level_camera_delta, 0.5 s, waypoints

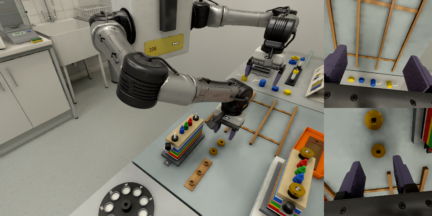R 235 492 489, 0 100 0, -77 0 64, 48. L 382 340 631, 0 100 0, -77 0 64, 94. Base. Camera 1418, 0 62 79, 100 0 0

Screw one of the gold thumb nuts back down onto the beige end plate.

R500508500500500500497 L500500500499500500500 B500500500
